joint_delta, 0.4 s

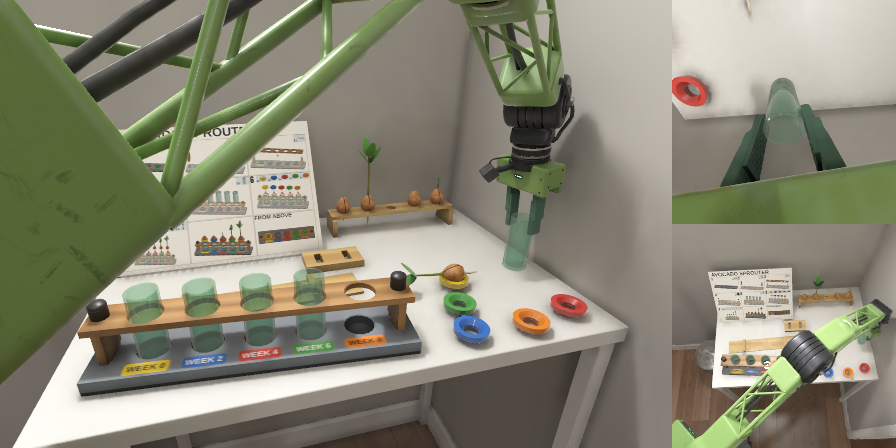R joints 9 58 63 -3 54 28, 1095 -173 86, 8 -6 -99, 57 82 0, 42. Torso joints 680. Base. Camera 310 -217 402, 79 47 -40, 51 -86 -1

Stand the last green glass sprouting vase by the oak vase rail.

R493452576497472510489
